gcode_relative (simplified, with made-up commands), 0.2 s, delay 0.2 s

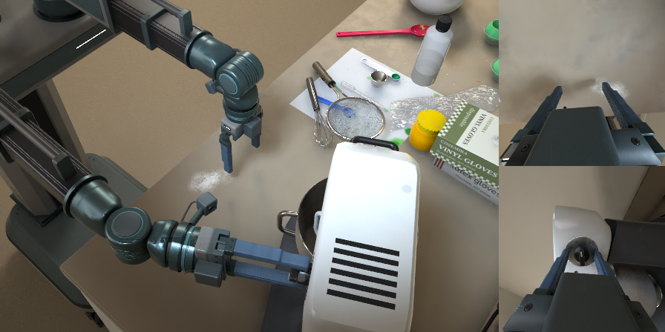R 922 -67 288, 89 45 0, -1 0 -100, 50. L 614 170 51, 0 0 -100, 0 -100 0, 80. Camera 1053 -320 913, -38 45 -81, 76 65 0

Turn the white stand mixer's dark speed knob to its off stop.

T1 G91 G1 X0.0 Y0.0 Z0.0 A0.0 B0.0 C0.0 S1.6
